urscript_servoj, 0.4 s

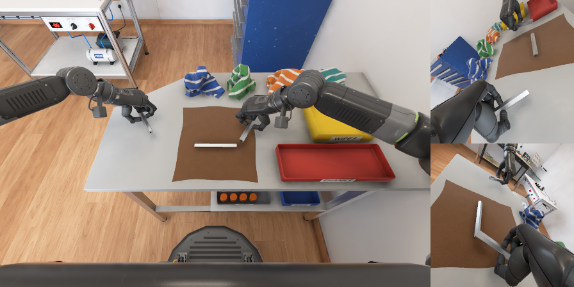R joints 67 47 -76 103 77 -52 -8, 472 -115 47, 0 0 -100, 48 88 0, 5, tips 18 32 107, 18 60 108, 6 44 63, -10 43 56, -22 42 51. L joints 82 58 -96 91 106 -43 -37, 508 246 41, 0 0 -100, -51 86 0, 4, tips 18 -33 106, 18 -59 108, 6 -45 63, -10 -43 56, -22 -41 51. Torso joints 278. Base. Head 0 55. Camera 90 1 554, 53 0 -85, 0 -100 0
servoj([1.1635, 0.8144, -1.3198, 1.8006, 1.3352, -0.9137, -0.1479]) # right
rq_move(241) # right
set_thumb([0.018, 0.032, 0.107]) # right
set_index([0.018, 0.060, 0.108]) # right
set_middle([0.006, 0.044, 0.063]) # right
set_ring([-0.010, 0.043, 0.056]) # right
set_little([-0.022, 0.042, 0.051]) # right
servoj([1.4302, 1.0068, -1.6722, 1.5804, 1.8448, -0.7466, -0.6472]) # left
rq_move(244) # left
set_thumb([0.018, -0.033, 0.106]) # left
set_index([0.018, -0.059, 0.108]) # left
set_middle([0.006, -0.045, 0.063]) # left
set_ring([-0.010, -0.043, 0.056]) # left
set_little([-0.022, -0.041, 0.051]) # left
set_torso([0.278])
set_base([0.000, 0.000, 0.0000])
set_head([0.0009, 0.9596])

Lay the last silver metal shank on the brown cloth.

servoj([1.1266, 0.7825, -1.3249, 1.9548, 0.9855, -0.9858, 0.3734]) # right
rq_move(255) # right
set_thumb([0.018, 0.036, 0.105]) # right
set_index([0.018, 0.056, 0.106]) # right
set_middle([0.006, 0.045, 0.063]) # right
set_little([-0.021, 0.041, 0.052]) # right
servoj([1.4901, 1.0789, -1.7669, 1.7158, 1.6695, -0.6447, -0.3409]) # left
rq_move(255) # left
set_thumb([0.019, -0.037, 0.104]) # left
set_index([0.019, -0.055, 0.106]) # left
set_ring([-0.010, -0.043, 0.055]) # left
set_little([-0.021, -0.041, 0.052]) # left
set_head([0.0016, 0.9585])
